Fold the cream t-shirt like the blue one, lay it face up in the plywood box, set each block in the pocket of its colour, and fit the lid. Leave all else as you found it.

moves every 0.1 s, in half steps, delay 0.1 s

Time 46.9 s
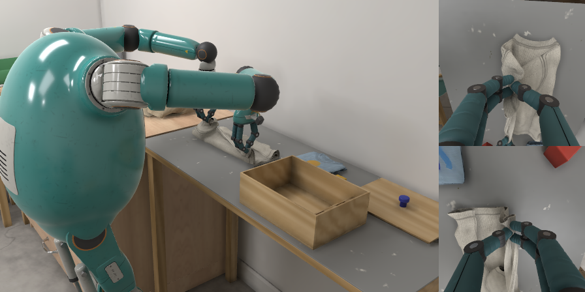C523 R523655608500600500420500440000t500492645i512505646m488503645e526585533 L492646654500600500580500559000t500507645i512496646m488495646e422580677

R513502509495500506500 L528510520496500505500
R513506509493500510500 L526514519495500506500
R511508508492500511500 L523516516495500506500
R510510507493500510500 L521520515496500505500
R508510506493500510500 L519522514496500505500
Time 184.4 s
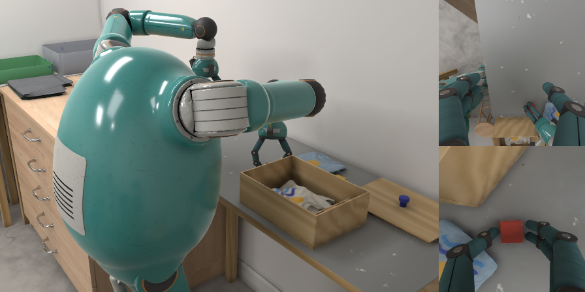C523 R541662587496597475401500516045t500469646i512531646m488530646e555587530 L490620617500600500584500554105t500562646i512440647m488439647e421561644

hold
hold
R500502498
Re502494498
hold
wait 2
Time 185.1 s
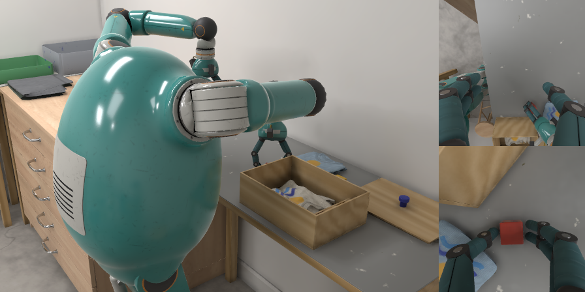C523 R541663587496597475401500516045t500469646i512531646m488530646e555586530 L490620617500600500584500554105t500562646i512440647m488439647e421561644

Rt500505500i500495500m500495500
hold
Rt500505500
Rt500505500i500496500m500495500
Rt500505500i500496500m500495500
Rt500505500i500496500
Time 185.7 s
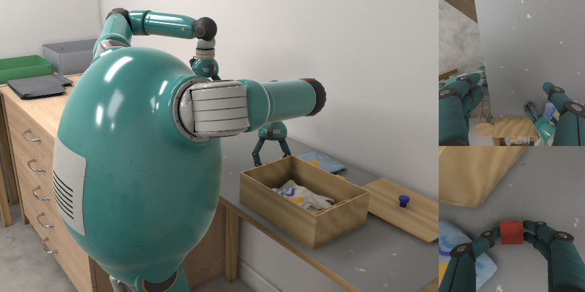C523 R541663587496597475401500516034t500474646i512525646m488525647e555586530 L490620617500600500584500554105t500562646i512440647m488439647e421561644

Rt500502499i500500501m500499500
Rt500505498i500498499m500497499
Rt500508497i500495498m500495498
Rt500507498
Ri500495499m500494499
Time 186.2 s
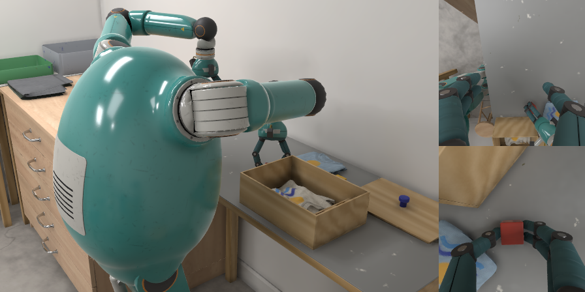C523 R541663587496597475401500516031t500476645i512524646m488524646e555586530 L490620617500600500584500554105t500562646i512440647m488439647e421561644

Rt500507498m500494499
hold
hold
R500490500
R500480500
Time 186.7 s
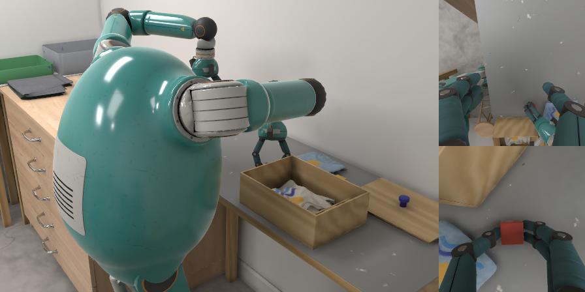C523 R541663587496597475401500516031t500476645i512524646m488524647e555586530 L490620617500600500584500554105t500562646i512440647m488439647e421561644

R500476500
R500476500
R500474498
R500472498
R498470500
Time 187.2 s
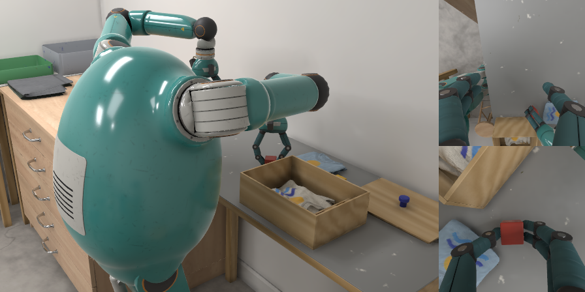C523 R541655587496597475401500516031t500476645i512524646m488524647e557582529 L490620617500600500584500554105t500562646i512440647m488439647e421561644

R498470500
R498470498
R500468498
R498468500
R498470498
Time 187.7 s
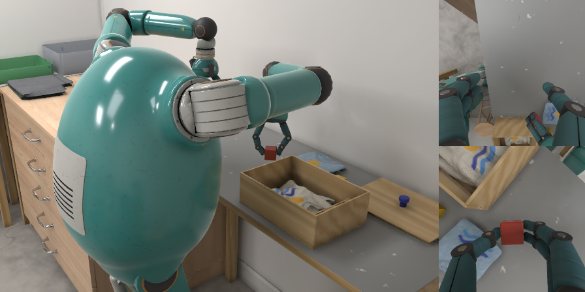C523 R540646587496597475401500516031t500476645i512524646m488524647e558578528 L490620617500600500584500554105t500562646i512440647m488439647e421561644

R498470496500496500500e506476496
R498470494500492500500e506474496
R499468488500488500500
R499466480500486500500
R502466472500484500500
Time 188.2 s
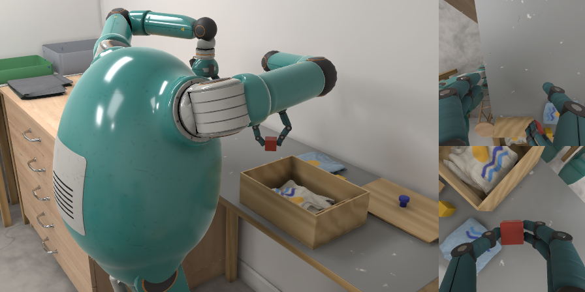C523 R540638584498597475400500509031t500476645i512524646m488524647e559573527 L490620617500600500584500554105t500562646i512440647m488439647e421561644

R502468466500482500500
R504470462500484500500
R506474458498484500500
R505482456498482500500
R505488456500482500500
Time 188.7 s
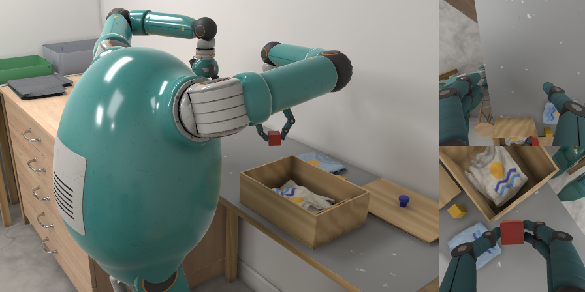C523 R541630573503597475400501491031t500476645i512524646m488524647e567567517 L490620617500600500584500554105t500562646i512440647m488439647e421561644

R507496455500484500500
R511500451498486500500e522490461
R513502445498486500500
R515500441500486500500
R516502437500484500500
